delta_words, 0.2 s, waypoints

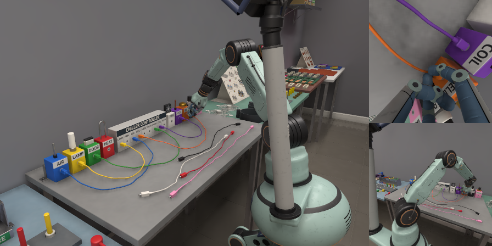R 43 493 1498, -39 88 26, -73 -47 50, 15, tips 0 28 100, 12 -4 143, -3 -5 141. Base. Camera 1354, 0 34 94, 100 -1 0

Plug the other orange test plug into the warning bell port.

R left 7 away 4 tipaway 1 tipleft 1 open 2t500500502i483505495m518508492 B500500500
